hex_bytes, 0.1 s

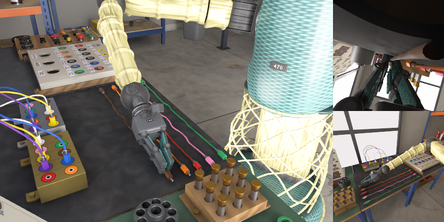R -3 499 584, 39 38 -84, 91 1 42, 8. Base. Camera 531, 0 51 86, 100 0 0

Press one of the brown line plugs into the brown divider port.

79A7E27CF7E58517F7FF1800800800
